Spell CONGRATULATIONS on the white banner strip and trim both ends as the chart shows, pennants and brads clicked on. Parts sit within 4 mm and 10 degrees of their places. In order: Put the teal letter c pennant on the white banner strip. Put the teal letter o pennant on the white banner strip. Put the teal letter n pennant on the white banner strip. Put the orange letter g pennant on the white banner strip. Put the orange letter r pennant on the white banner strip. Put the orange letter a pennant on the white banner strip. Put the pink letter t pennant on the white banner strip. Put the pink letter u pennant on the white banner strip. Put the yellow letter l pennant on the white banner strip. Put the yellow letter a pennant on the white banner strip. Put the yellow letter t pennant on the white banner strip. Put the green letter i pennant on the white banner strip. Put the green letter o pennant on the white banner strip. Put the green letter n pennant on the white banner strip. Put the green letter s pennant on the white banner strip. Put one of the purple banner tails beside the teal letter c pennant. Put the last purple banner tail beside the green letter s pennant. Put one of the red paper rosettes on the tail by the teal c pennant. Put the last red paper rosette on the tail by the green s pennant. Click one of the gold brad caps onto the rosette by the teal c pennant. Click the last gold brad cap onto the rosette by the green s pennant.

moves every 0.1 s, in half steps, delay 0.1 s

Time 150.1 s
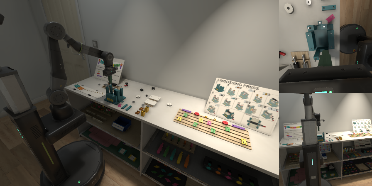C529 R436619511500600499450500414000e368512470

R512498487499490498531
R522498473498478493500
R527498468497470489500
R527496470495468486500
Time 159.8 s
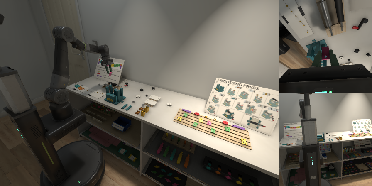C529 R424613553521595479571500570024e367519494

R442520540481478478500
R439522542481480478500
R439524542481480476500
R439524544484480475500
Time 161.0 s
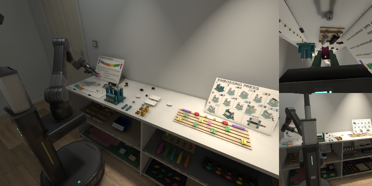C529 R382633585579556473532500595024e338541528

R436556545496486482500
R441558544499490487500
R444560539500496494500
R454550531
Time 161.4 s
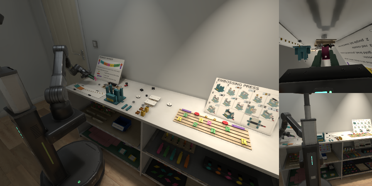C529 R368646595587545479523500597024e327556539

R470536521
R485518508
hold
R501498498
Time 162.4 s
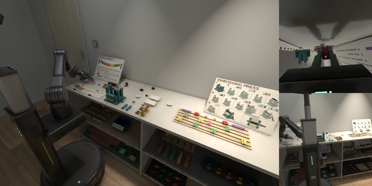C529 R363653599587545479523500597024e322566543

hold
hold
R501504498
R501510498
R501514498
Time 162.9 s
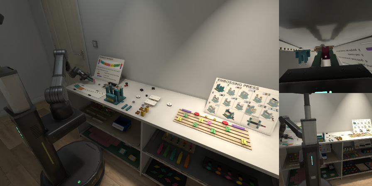C529 R363653599587545479523500597024e322566543

R501512496
R501510496
R501506498
R501504498
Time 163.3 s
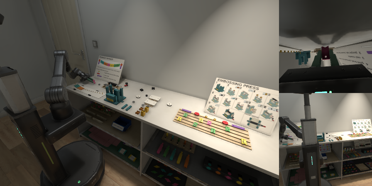C529 R363656599587545479523500597024e321568544

R501502498498498499534
hold
R501498498500500500500
hold
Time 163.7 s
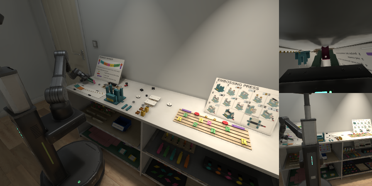C529 R363657599587545479523501597024e321569545

hold
hold
hold
hold
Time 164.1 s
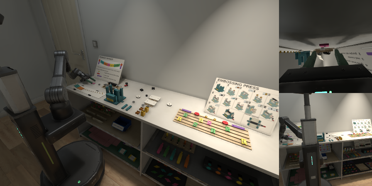C529 R363657599587545479523500597058e321569545

R501498496501502502500
R501492498502510507500
R498488499505518514500
R498488499506526518500
R498490499507530519500
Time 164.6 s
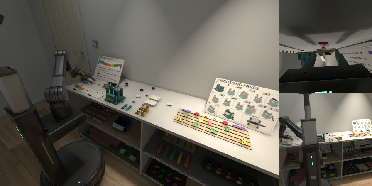C529 R363656599583550474530500595058e323568545

R498494499509530519500
R499494498509530519500
R497494497510530517500
R498494499512530518500
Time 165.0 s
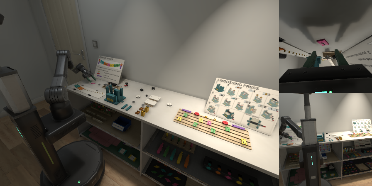C529 R362654599567563460550500586058e327567546

R498494499512530516500
R498494499514530516500
R496498499514530516500
R496496499515530514500
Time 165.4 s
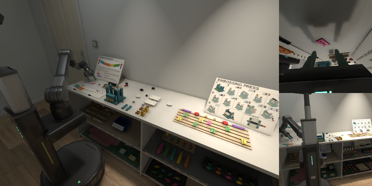C529 R361654600549574454569500573058e332566546

R498498499517530513500
R498498499518530511500
R499498498518530511500
R499498498520530512500
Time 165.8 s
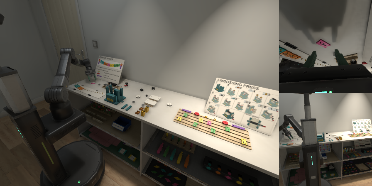C529 R361654600530584454583500555058e337562545

R499496498520530510500
R501496498518530509500
R500498500519528507500
R500498500521528506500
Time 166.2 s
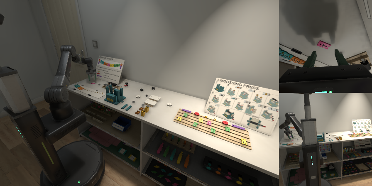C529 R360653600514591462594500535058e342556541

R499498498521530506500
R499498496521530506500
R499498498520530503500
R499498498520530501500
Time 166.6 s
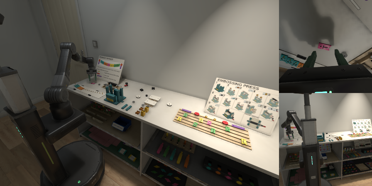C529 R360654600503597475599500513058e346549536

R499498498521530499500
R499496496523530500500
R499498496521528497500
R497500497519526497500
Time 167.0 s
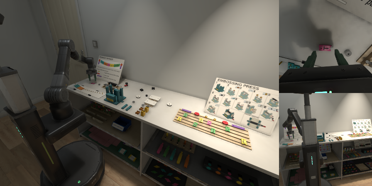C529 R360654600499599490599500490058e347542530

R497498497513516497500
R501498496504506499500
hold
hold
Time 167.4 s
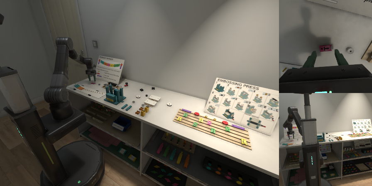C529 R359654600500600499597500477058e346539527

R501516498
R501534498502498501500
R502540501
R502532499
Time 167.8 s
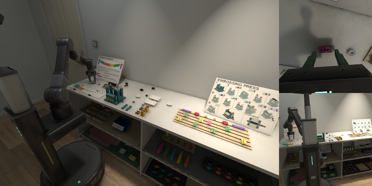C529 R359658600500600500597500478058e346541529

R501518496
hold
hold
R501498498500500500460
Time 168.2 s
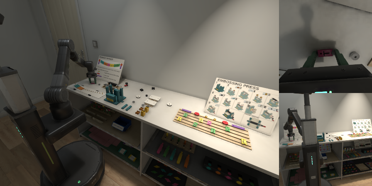C529 R359662600500600500598500478058e346543531

R501498498500500500460
R501498498500500500460
hold
R501498498500500500490
R501498498500500500490
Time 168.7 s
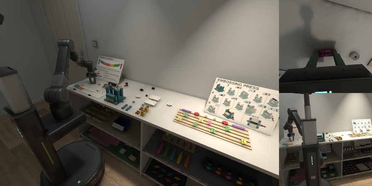C529 R359662600500600500598500478045e346543531

R501496498500500500490
R501484498
R501470498
R501464498
R501466498
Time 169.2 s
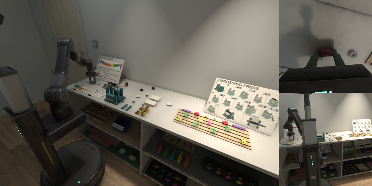C529 R359658600500600500598500478045e346542529

R501478498
hold
hold
hold
R498486485500504500500
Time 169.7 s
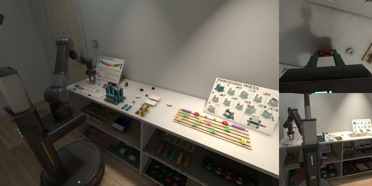C529 R359655600500600499598500478045e346540528

R495476472502510501500
R495468465502520501500
R494470467500530500500
R494472469498534499500
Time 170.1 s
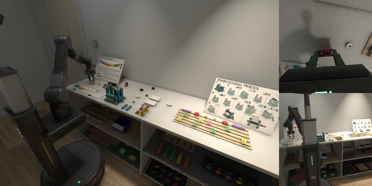C529 R359651595500600500595500470045e346535523

R496474470498536499500
R495476474500536500500
R495478474500534500500
R496480476500534500500
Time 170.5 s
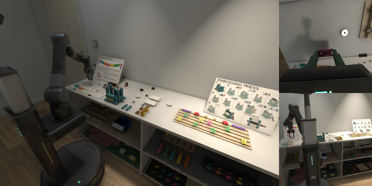C529 R357645589500600500584500445045e345530517

R496486476500534500500
R496492478500534500500
R497496479500534500500
R497498479500536500500
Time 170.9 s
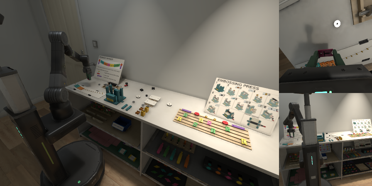C529 R356643585500600500567500426045e345527512

R497498479502536501500
R496500478502534501500
R496504478500534500500
R497506479500534500500
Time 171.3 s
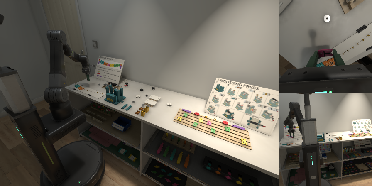C529 R355643581500600500545500411045e345525509

R497506479500534500500
R496506478499534502500
R496506478500534500500
R497506479500536500500
